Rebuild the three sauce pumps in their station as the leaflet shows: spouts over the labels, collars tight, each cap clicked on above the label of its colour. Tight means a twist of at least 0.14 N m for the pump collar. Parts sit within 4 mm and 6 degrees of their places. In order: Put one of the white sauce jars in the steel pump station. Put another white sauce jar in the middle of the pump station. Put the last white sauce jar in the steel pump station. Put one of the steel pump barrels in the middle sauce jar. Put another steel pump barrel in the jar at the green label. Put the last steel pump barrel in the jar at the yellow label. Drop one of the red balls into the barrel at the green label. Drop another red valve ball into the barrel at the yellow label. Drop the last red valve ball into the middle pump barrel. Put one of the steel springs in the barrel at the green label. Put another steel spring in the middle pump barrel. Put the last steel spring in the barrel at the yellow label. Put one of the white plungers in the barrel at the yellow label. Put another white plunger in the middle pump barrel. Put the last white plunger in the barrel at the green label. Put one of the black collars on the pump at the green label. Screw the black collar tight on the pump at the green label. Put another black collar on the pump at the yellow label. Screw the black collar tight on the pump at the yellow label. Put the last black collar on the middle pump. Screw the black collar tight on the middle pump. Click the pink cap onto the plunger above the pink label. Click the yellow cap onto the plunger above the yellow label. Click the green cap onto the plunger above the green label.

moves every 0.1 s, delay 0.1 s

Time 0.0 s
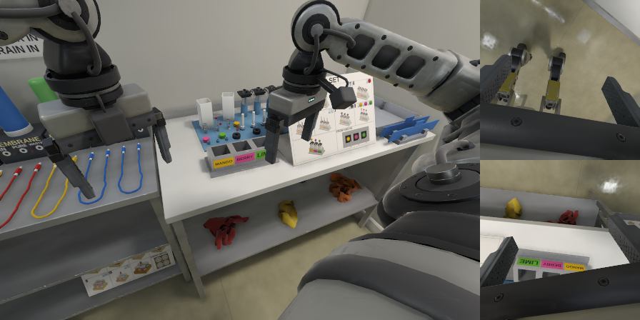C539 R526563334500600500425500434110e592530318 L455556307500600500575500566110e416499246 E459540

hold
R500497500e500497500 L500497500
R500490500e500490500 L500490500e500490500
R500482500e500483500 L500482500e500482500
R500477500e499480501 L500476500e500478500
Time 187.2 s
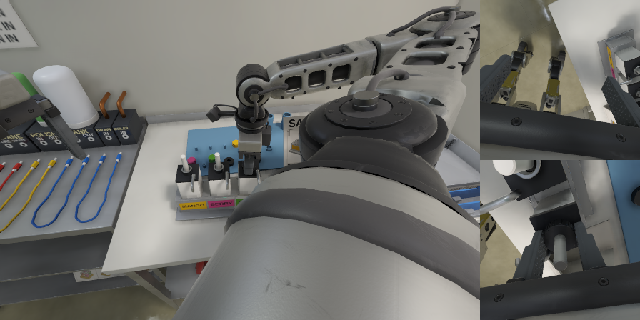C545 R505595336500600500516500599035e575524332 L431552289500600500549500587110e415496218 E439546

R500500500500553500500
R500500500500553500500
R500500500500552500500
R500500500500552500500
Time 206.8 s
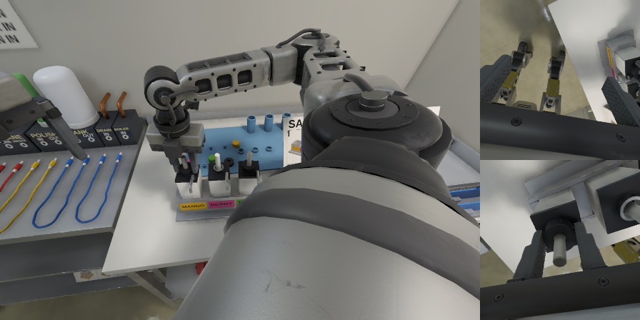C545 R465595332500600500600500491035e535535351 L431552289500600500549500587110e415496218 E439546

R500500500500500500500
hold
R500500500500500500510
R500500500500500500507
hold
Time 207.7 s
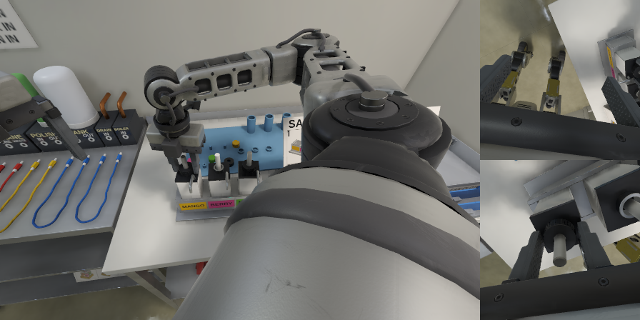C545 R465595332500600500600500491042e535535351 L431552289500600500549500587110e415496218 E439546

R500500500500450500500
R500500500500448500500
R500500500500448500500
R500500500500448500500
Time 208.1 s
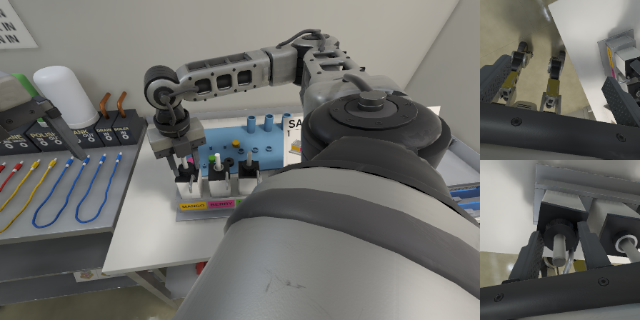C545 R465595332500600500584500554042e535535351 L431552289500600500549500587110e415496218 E439546

R500500500500447500500e501496501
R500500500500447500500
R500499500500448500500
R500500500500452500500
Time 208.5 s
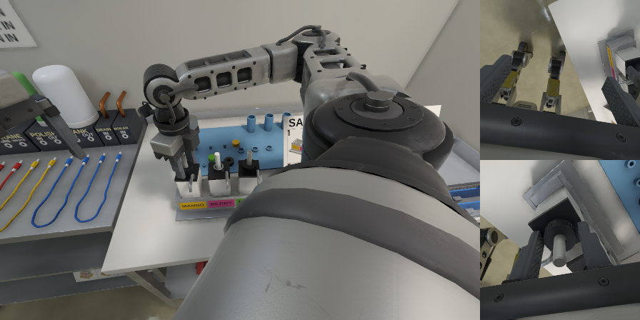C545 R465594332500600500522500598042e535533352 L431552288500600500549500587110e415495218 E439546

R500501500500469500500
hold
hold
R500500500500500500500
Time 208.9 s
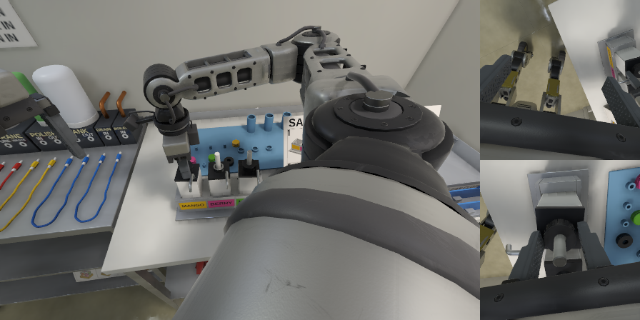C545 R465594332500600500476500597042e535534352 L431551289500600500549500587110e415495218 E439546

hold
R500500500500500500485
hold
hold
hold
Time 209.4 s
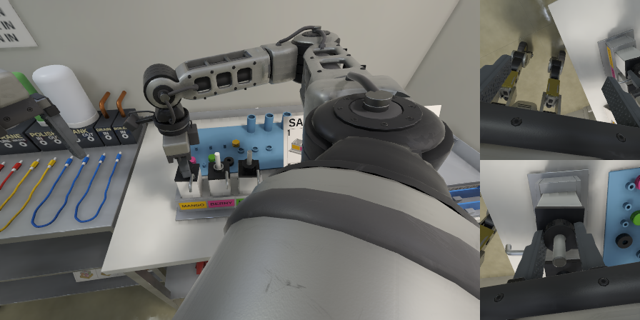C545 R465594332500600500476500597034e535534352 L431552289500600500549500587110e415495218 E439546

R500500500500504500500
R500500500500522500490
R500500500500541500500
R500500500500550500500
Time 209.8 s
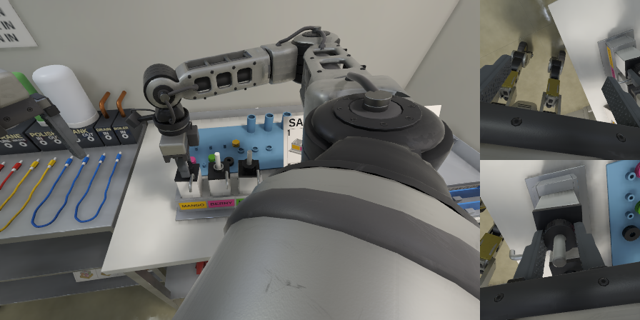C545 R465594332500600500497500600034e535534352 L431552289500600500549500587110e415495218 E439546

R500500500500552500500e500498500
R500500500500552500500
R500500500500552500500
R500500500500552500500
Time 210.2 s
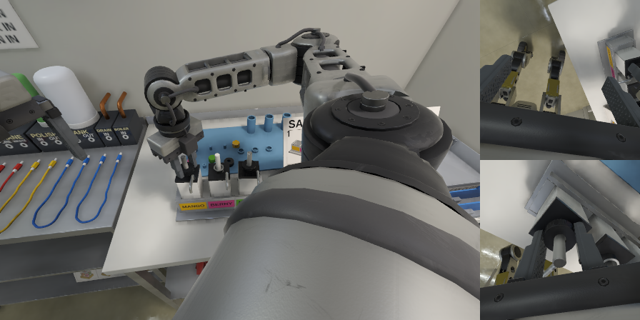C545 R465595332500600500567500574034e535534351 L431552289500600500549500587110e415496218 E439546

R500500500500552500500
R500500500500552500500
R500500500500549500500
R500500500500531500500
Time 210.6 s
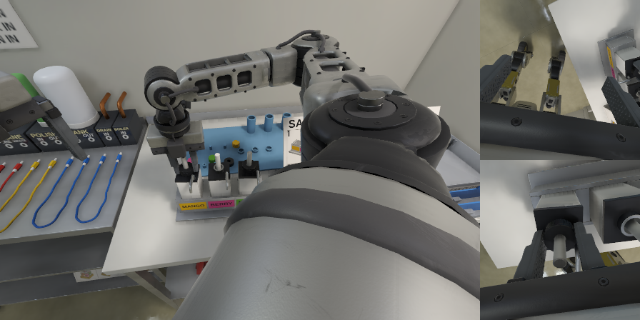C545 R465595332500600500600500508034e535535351 L431552289500600500549500587110e415496218 E439546

R500500500500512500500
hold
hold
R500500500500500500510
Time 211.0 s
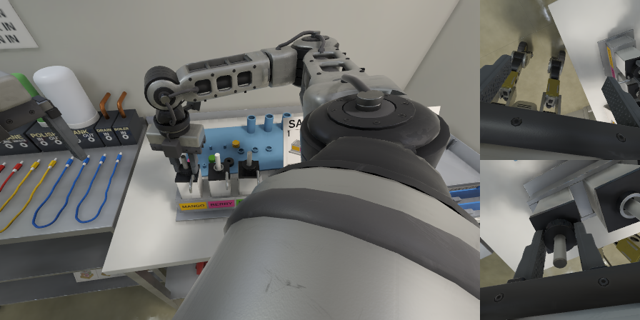C545 R465595332500600500599500489034e535535351 L431552289500600500549500587110e415496218 E439546

R500500500500500500508
hold
hold
R500500500500496500500
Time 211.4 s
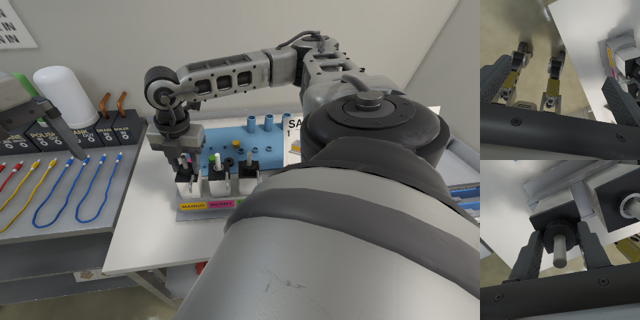C545 R465595332500600500599500489042e535535351 L431552289500600500549500587110e415496218 E439546

R500500500500478500500e501496501
R500500500500460500500
R500499500500450500500
R501500500500448500500
